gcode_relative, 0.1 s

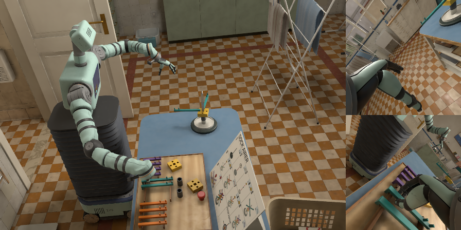R 391 -561 38, 0 0 -100, 2 100 0, 8, tips 13 28 104, 20 49 105, 5 49 105. L 505 241 150, 0 0 -100, -100 0 0, 81, tips 13 10 103, 18 -89 104, 3 -90 105. Base. Camera 599 -1639 1256, -4 79 -61, 99 -3 -10

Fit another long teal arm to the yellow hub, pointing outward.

T1 G91 G1 X0.2 Y0.3 Z2.4 A0.0 B0.0 C0.0 S0.0
T1 M100 (thumb) 0.0 1.2 -0.2
